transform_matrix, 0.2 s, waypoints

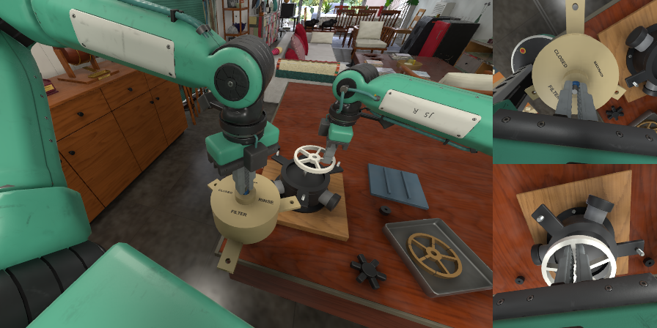R 612 29 203, 0 0 -100, -98 -18 0, 5. L 354 161 275, 0 0 -100, 87 -50 0, 9. Base. Camera 130 40 557, 66 34 -67, 46 -89 0
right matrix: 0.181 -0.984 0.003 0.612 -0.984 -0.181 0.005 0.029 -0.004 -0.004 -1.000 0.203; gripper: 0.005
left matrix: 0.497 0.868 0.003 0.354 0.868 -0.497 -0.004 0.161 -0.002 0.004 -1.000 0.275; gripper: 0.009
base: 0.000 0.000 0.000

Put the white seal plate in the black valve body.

right matrix: 0.180 -0.984 0.001 0.603 -0.984 -0.180 0.008 0.042 -0.008 -0.002 -1.000 0.196; gripper: 0.000
left matrix: 0.497 0.868 0.003 0.353 0.868 -0.497 -0.002 0.160 0.000 0.004 -1.000 0.277; gripper: 0.000
